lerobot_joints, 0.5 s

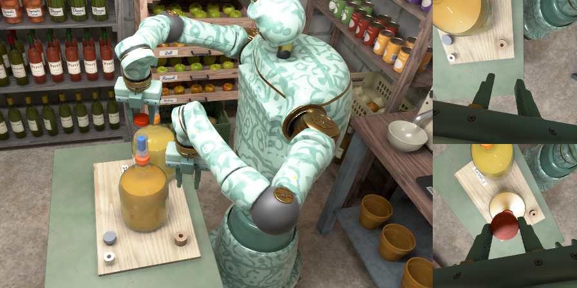R joints 116 -3 -87 65 -125 137 -52, 470 35 406, -5 -12 -99, -94 34 1, 43. L joints 108 53 -89 127 139 -115 3, 376 203 308, -1 0 -100, -94 34 1, 34. Torso joints 333. Base. Camera 556 888 1068, -26 -71 -66, -96 27 8
{"right_j1.pos": 116.1, "right_j2.pos": -3.1, "right_j3.pos": -86.6, "right_j4.pos": 64.8, "right_j5.pos": -125.2, "right_j6.pos": 137.3, "right_j7.pos": -52.3, "right_grip.pos": 39, "left_j1.pos": 108.1, "left_j2.pos": 52.6, "left_j3.pos": -89.4, "left_j4.pos": 126.7, "left_j5.pos": 139.5, "left_j6.pos": -114.8, "left_j7.pos": 2.8, "left_grip.pos": 31, "t1.pos": 333.0, "forward.pos": 0.0, "left.pos": 0.0, "turn_left.pos": 0.0}

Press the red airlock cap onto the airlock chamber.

{"right_j1.pos": 114.9, "right_j2.pos": -6.0, "right_j3.pos": -87.1, "right_j4.pos": 61.3, "right_j5.pos": -125.6, "right_j6.pos": 135.5, "right_j7.pos": -52.2, "right_grip.pos": 29, "left_j1.pos": 108.2, "left_j2.pos": 52.5, "left_j3.pos": -89.4, "left_j4.pos": 126.7, "left_j5.pos": 139.5, "left_j6.pos": -114.8, "left_j7.pos": 2.9, "left_grip.pos": 31, "t1.pos": 333.0, "forward.pos": 0.0, "left.pos": 0.1, "turn_left.pos": 0.0}
